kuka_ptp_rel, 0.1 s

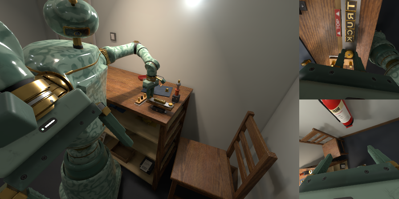R joints -26 75 90 132 150 -138 -68, 327 -454 328, 58 -4 -81, -44 -85 -27, 110. L joints 113 57 -111 127 -118 94 0, 397 239 88, -1 1 -100, -65 -76 0, 24. Torso joints 282. Base. Camera 390 -574 532, 1 86 -50, 100 3 6

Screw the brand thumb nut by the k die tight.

R: PTP_REL {A1 -0.01, A2 -0.02, A3 0.06, A4 0.01, A5 0.07, A6 -0.05, A7 0.04}
L: PTP_REL {A1 0.91, A2 -0.18, A3 -1.06, A4 0.14, A5 0.43, A6 -0.75, A7 -12.21}
L: GRIP(0.5)
